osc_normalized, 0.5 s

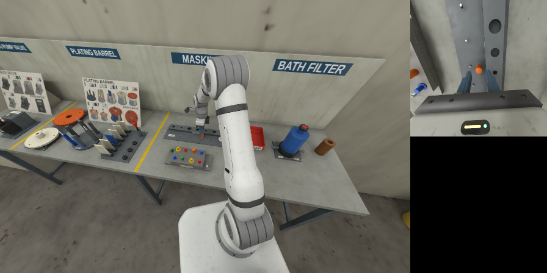R 606 39 67, 0 0 -100, 93 -37 0, 32. Camera 1 135 694, 66 -13 -74, -19 -98 0

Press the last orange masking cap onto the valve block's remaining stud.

[0.002, -0.010, -0.135, 0.000, 0.000, 0.000, 0.42]
